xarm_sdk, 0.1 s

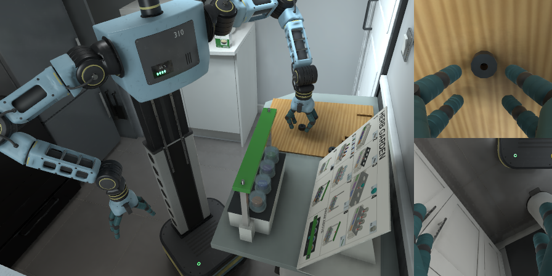R 212 -319 -6, 0 0 -100, 0 100 0, 112, tips 19 -66 131, 19 66 131, -19 66 131, -19 -66 131. L 301 408 41, 0 0 -100, 93 38 0, 43, tips 19 30 132, 19 -29 131, -19 -30 131, -19 29 131. Base. Camera 874 -361 761, -68 39 -62, 58 80 -14
right.set_servo_cartesian([211.5, -319.4, -5.8, 179.9, -0.1, -179.9])
right.set_gripper_position(850)
right.move_thumb(18.6, -65.9, 131.1)
right.move_index(18.6, 65.7, 131.2)
right.move_middle(-18.6, 65.7, 131.2)
right.move_ring(-18.6, -65.7, 131.2)
left.set_servo_cartesian([301.4, 408.5, 40.5, -179.9, 0.2, 112.3])
left.set_gripper_position(330)
left.move_thumb(18.9, 30.1, 131.5)
left.move_index(18.6, -29.5, 131.0)
left.move_middle(-18.6, -29.8, 131.3)
left.move_ring(-18.6, 29.4, 130.9)
base.move(0.0, 0.0, 0.0)

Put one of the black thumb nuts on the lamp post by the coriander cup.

right.set_servo_cartesian([211.8, -319.2, -5.8, 180.0, -0.2, -179.9])
left.set_servo_cartesian([301.5, 408.6, 24.0, -179.9, 0.0, 112.3])
left.set_gripper_position(334)
left.move_thumb(18.9, 30.3, 131.5)
left.move_index(18.6, -30.4, 131.2)
left.move_middle(-18.6, -30.0, 131.5)
left.move_ring(-18.6, 29.5, 131.0)
